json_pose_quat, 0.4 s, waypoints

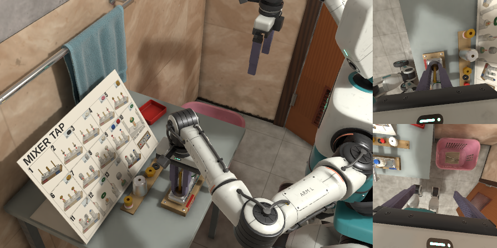R 389 -86 269, 0 0 -100, 0 -100 0, 128. L 444 353 65, 0 0 -100, 100 5 0, 23. Camera 167 950 942, 30 -66 -69, -89 -45 4
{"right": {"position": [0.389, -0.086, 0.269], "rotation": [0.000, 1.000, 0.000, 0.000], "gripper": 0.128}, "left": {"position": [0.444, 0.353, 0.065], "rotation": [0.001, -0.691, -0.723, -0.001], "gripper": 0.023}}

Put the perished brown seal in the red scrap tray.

{"left": {"position": [0.452, 0.344, 0.156], "rotation": [-0.006, -0.676, -0.736, 0.006], "gripper": 0.000}}
